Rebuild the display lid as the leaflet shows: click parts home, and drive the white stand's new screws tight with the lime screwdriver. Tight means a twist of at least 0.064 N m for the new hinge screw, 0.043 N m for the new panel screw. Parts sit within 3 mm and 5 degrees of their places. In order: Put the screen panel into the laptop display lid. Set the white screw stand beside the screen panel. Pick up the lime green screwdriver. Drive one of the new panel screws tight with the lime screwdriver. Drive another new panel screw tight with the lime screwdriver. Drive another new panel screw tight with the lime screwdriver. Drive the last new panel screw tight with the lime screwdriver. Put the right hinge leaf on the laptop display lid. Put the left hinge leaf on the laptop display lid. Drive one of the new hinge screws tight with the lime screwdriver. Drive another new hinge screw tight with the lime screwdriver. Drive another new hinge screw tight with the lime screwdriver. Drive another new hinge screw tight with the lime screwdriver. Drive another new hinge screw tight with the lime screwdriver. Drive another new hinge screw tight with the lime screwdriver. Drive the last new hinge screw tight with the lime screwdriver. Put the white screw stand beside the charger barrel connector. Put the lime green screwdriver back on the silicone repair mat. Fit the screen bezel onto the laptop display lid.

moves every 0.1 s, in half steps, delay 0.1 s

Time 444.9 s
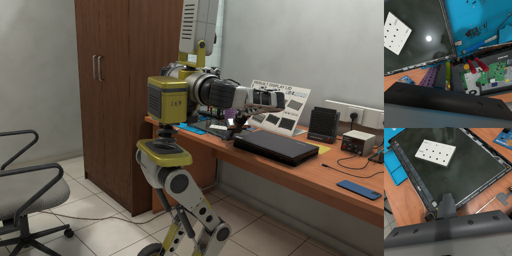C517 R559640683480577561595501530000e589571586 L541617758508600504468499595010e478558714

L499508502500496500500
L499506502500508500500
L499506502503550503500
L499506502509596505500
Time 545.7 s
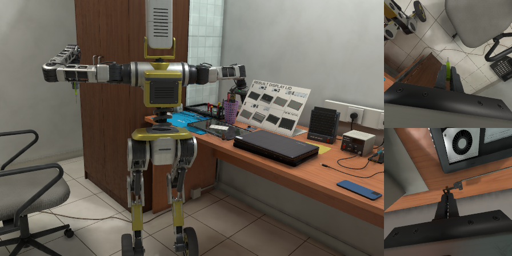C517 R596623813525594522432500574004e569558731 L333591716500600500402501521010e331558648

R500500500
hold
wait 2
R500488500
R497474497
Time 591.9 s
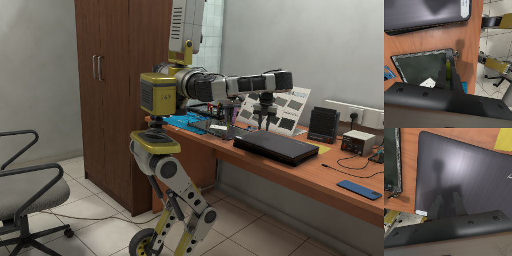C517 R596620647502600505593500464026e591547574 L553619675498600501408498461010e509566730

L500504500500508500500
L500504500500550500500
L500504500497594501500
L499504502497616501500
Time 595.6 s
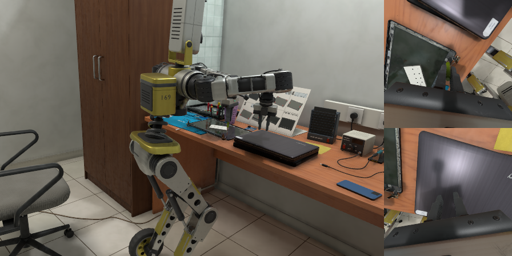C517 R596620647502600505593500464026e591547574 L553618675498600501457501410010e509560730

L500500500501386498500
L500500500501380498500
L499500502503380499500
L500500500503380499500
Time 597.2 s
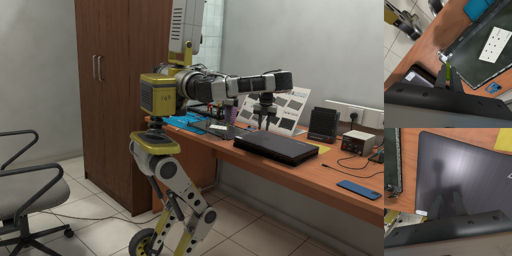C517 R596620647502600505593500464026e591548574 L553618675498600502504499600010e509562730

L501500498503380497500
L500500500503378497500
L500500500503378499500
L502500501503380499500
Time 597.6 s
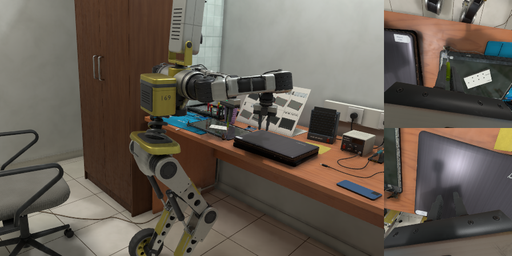C517 R596620647502600505593500464026e591548574 L553618675498600502424498565010e509563730

L502500501503380499500
L500500500503380499500e500498500
L500502500503388499500
L500504500501428498500
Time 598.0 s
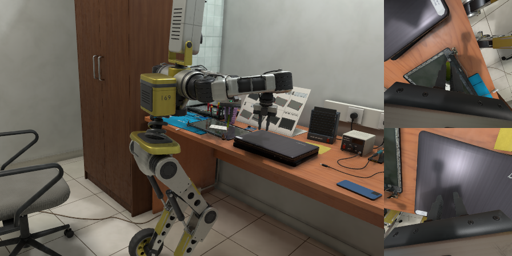C517 R596620647502600505593500464026e591547574 L553618675498600501402498482010e509563730

L500508500
L499506502500496500500
L500504500500508500500
L500504500500550500500
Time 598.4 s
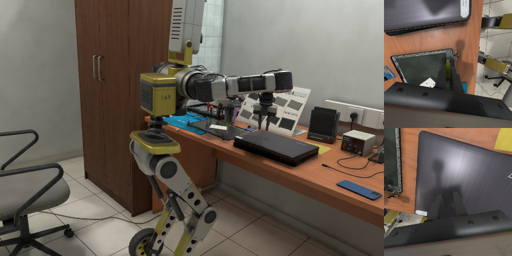C517 R595620647502600505593500464026e591547574 L553619675498600501408499462010e509564730

L500504500499596502500
L500504500497618501500
L499504502497622501500
L499504502497624501500
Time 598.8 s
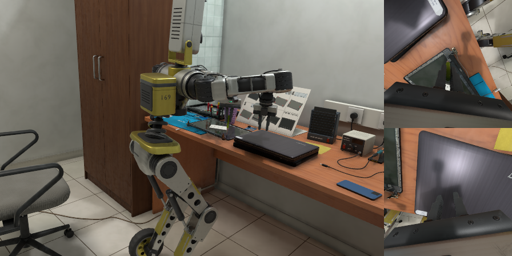C517 R595620647502600505593500464026e591547574 L553619675498600501404497529010e509563730

L500504500497624501500
L500504500497622501500
L500504500497622501500
L500504500496624501500e497494503
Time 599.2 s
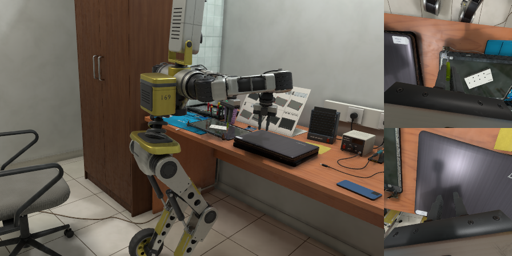C517 R595620647502600505593500464026e591547574 L553619675497600502463497593010e509563730

L500504500496624501500
L500504500496622501500
L500504500497622501500
L500504500497624501500
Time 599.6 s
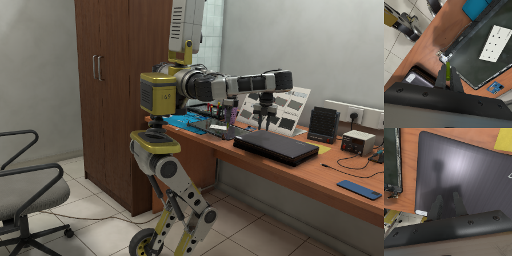C517 R596620647502600505593500464026e591547574 L553619675498600502559500581010e509562730

L500504500497624503500
L502504501495624502500
L500504500495624502500
L500504500496622501500
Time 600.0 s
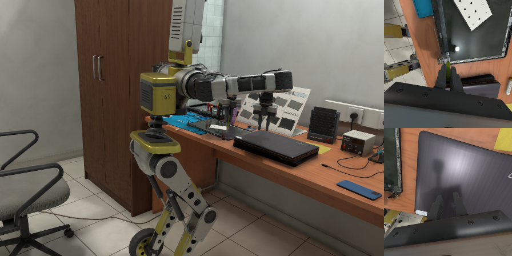C517 R595620647502600505593500464026e591547574 L553619675498600502599502515010e509561730

L501504498497622501500
L501504498497624503500
L501504498497624503500
L501504498497624503500
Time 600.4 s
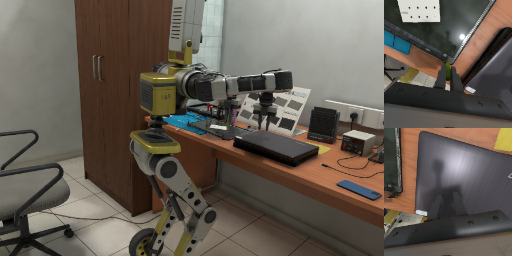C517 R596620647502600505593500464026e591547574 L553619675498600502573503432010e509561730

L501504498497624503500e499496502
L499504497497622503500
L498504499497622503500
L498504499497624503500
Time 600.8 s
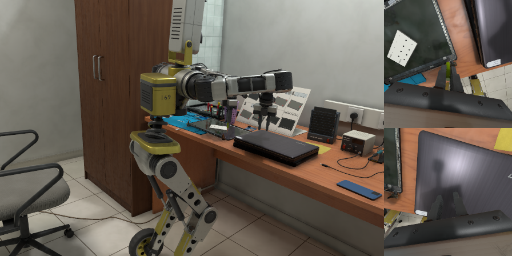C517 R596620647502600505593500464026e591547574 L554619675498600502492502400010e509560730

L498504499497616503500
L498504499497572501500
L498504499499528502500
hold
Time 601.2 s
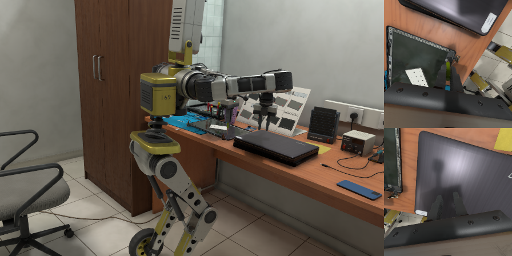C517 R596620647502600505593500464026e591547574 L553619675498600501433500425010e509560730

hold
hold
L498500499
L500494500500492500500
L500494500500452500500e499490502
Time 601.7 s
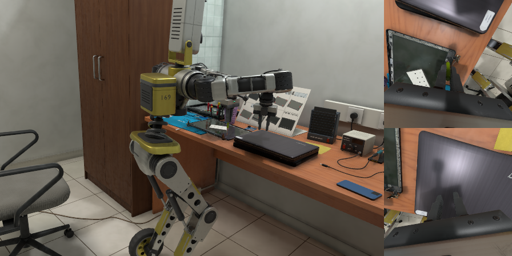C517 R596620647502600505593500464026e591548574 L553619675498600502434500425010e509560730

L500496500501406498500
L500500500503384499500
L500500500503380499500
L499500502503380499500
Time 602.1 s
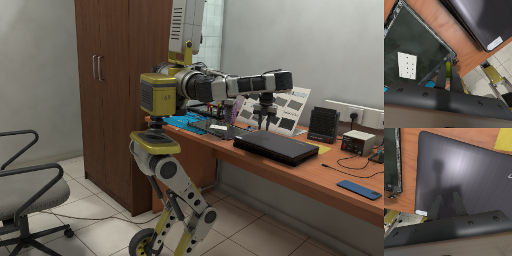C517 R595620647502600505593500464026e591548574 L553618675498600501495501400010e509559730

L499500502503380497500
L500500500503380497500
L500500500503380499500
L500500500501380498500
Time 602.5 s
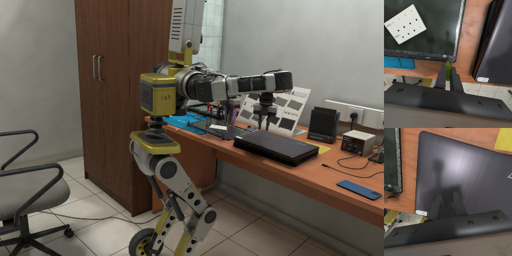C517 R596620647502600505593500464026e591548574 L553618675498600502575503434010e509560730

L498500499503378499500
L498500499503378499500e499492502
L501500498503380499500
L500500500503380497500
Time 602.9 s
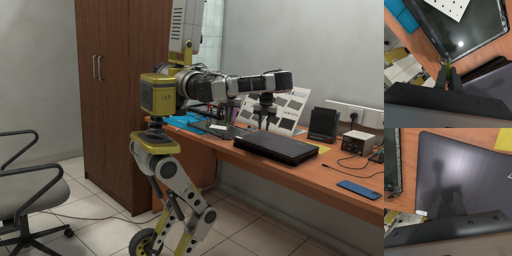C517 R596620647502600505593500464026e591548574 L553618675498600501598502518010e509559730

L498500499503380497500
L500500500503380499500
L500500500503380499500
L501500498503378499500
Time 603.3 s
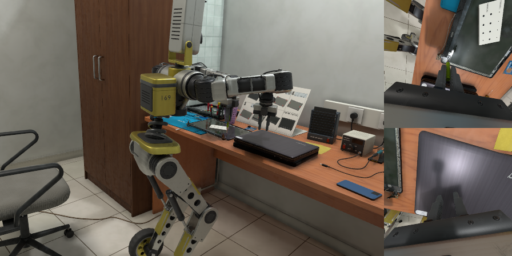C517 R596620647502600505593500464026e591548574 L553618675498600501547500588010e509560730

L501500498503378497500
L500500500503380499500
L500500500503380499500
L500500500503380499500
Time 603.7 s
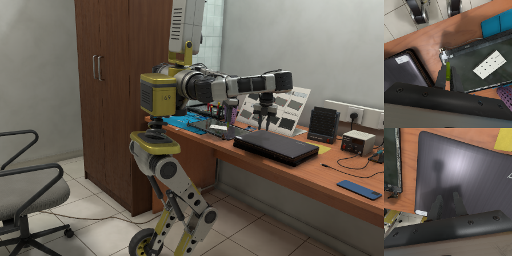C517 R596620647502600505593500464026e591548574 L553618675498600501460498592010e509561730

L501500498503380499500
L500500500503380499500
L502500501503378499500e500498500
L502502501503378499500
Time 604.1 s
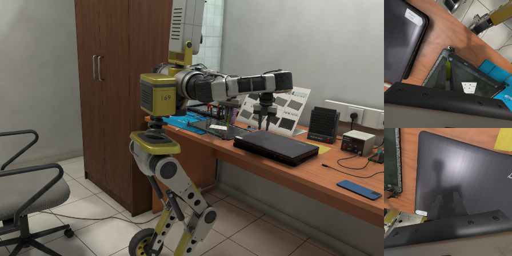C517 R596620647502600505593500464026e591547574 L553618675498600501404498526010e509561730

L500502500503388499500
L500506500503430499500
L500506500
L500506500500496500500
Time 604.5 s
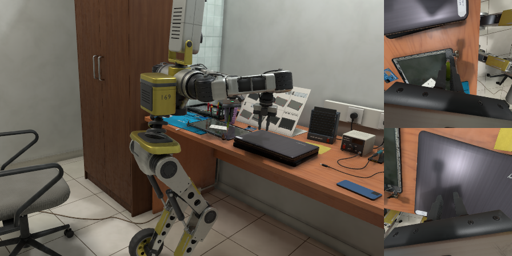C517 R596620647502600505593500464026e591547574 L553619675498600502407499462010e509562730

L500504500500508500500
L500504500497550501500
L500504500497596501500
L498504499497618501500
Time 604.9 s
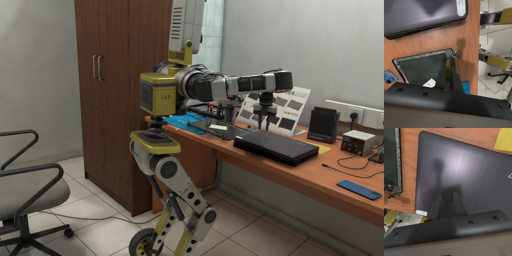C517 R595620647502600505593500464026e591547574 L553619675498600501401498485010e509562730

L498504499497622501500
L500504500497622501500
L500504500497622503500e499492502
L500504500497624503500
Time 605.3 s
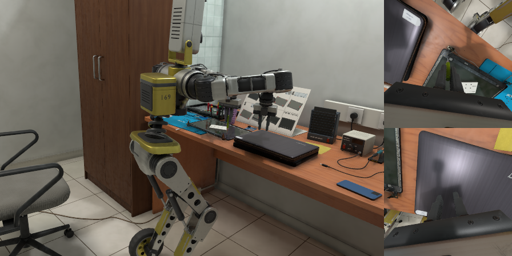C517 R595620647502600505593500464026e591548574 L553619675498600502426497567010e510561730

L500504500496624501500
L500504500496624501500
L500504500496622501500
L500504500497622501500
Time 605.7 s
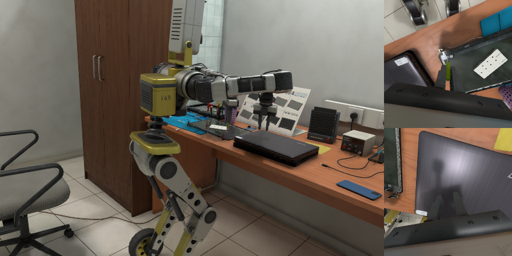C517 R595620647502600505593500464026e591548574 L553619675498600502507498600010e509561730

L500504500496624501500
L500504500495624502500
L500504500497622503500e500496500
L501504498497622503500
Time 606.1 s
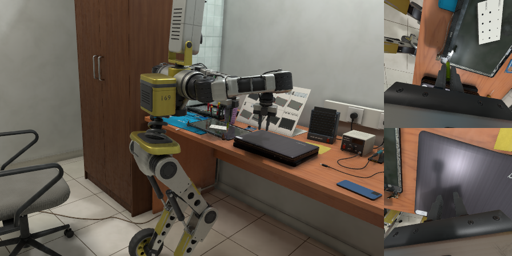C517 R595620647502600505593500464026e591548574 L553619675498600502583501556010e509560730

L500504500497624503500
L500506500495624502500
L500504500495624502500
L500504500497622501500
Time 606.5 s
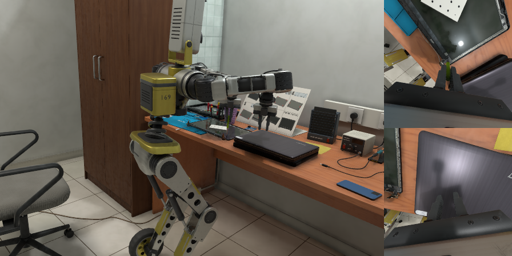C517 R595620647502600505593500464026e591547574 L553619675498600501595502470010e509560730

L501504498497622501500
L500504500497624503500
L500504500497624503500e499492502
L498504499497622501500
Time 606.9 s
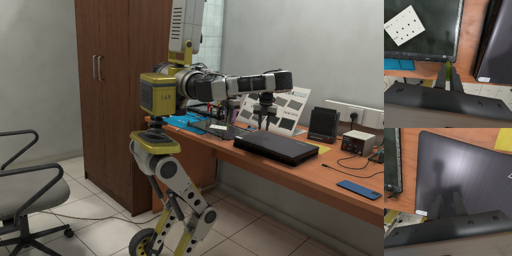C517 R596620647502600505593500464026e591547574 L554619675498600501536502407010e509559730

L499504497497622501500
L501504498497624503500
L500504500497616503500
L498504499497574501500
